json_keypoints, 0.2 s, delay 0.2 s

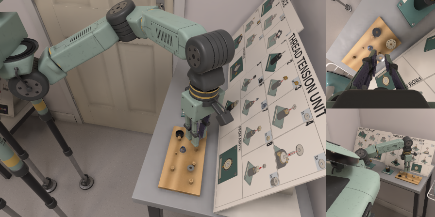R 737 -227 71, 0 0 -100, 87 50 0, 21. Camera 642 -589 529, 1 71 -70, 100 -4 -2
{"arm": {"points": [737.1, -227.0, 191.4, 719.4, -237.1, 71.4, 754.8, -216.8, 71.4]}}

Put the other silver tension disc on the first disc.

{"arm": {"points": [747.2, -147.4, 219.3, 735.3, -160.7, 99.3, 759.6, -134.3, 99.4]}}
